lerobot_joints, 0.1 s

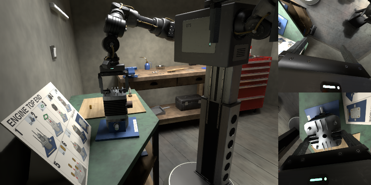R joints 106 8 -118 84 -67 19 -79, 572 -100 211, 0 0 -100, 90 -43 0, 106. L joints -31 140 36 101 -74 39 136, 485 407 427, 0 0 -100, 0 100 0, 110. Torso joints 852. Base. Camera 848 605 425, -48 -83 -30, -86 51 -4
{"right_j1.pos": 106.5, "right_j2.pos": 7.8, "right_j3.pos": -117.8, "right_j4.pos": 83.6, "right_j5.pos": -66.6, "right_j6.pos": 19.0, "right_j7.pos": -79.0, "right_grip.pos": 96, "left_j1.pos": -30.9, "left_j2.pos": 140.4, "left_j3.pos": 36.3, "left_j4.pos": 100.7, "left_j5.pos": -74.2, "left_j6.pos": 39.2, "left_j7.pos": 135.5, "left_grip.pos": 100, "t1.pos": 852.2, "forward.pos": 0.0, "left.pos": 0.0, "turn_left.pos": 0.0}

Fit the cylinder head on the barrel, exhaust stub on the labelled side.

{"right_j1.pos": 106.4, "right_j2.pos": 7.9, "right_j3.pos": -117.8, "right_j4.pos": 83.7, "right_j5.pos": -66.5, "right_j6.pos": 19.0, "right_j7.pos": -79.0, "right_grip.pos": 100, "left_j1.pos": -30.9, "left_j2.pos": 140.4, "left_j3.pos": 36.3, "left_j4.pos": 100.7, "left_j5.pos": -74.1, "left_j6.pos": 39.2, "left_j7.pos": 135.6, "left_grip.pos": 100, "t1.pos": 852.4, "forward.pos": 0.0, "left.pos": 0.0, "turn_left.pos": 0.0}
